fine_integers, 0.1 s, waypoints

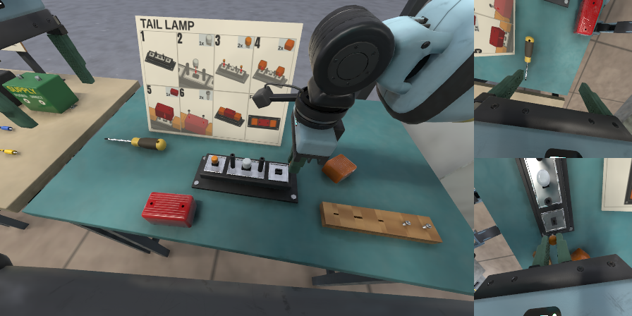R 429 -100 99, 0 0 -100, 100 -9 0, 15. L 437 300 235, 0 0 -100, -100 9 0, 110. Base. Head 4 52. Camera 214 5 382, 61 4 -79, 6 -100 0
42942,-10032,9880,23226,21135,11,1466,43724,30045,23468,21172,-23199,-10,11000,0,0,0,634,9069

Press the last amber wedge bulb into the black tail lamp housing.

43916,-7967,8746,23265,21151,185,975,43714,30032,23497,21168,-23195,0,11000,-71,1,-1,597,9035
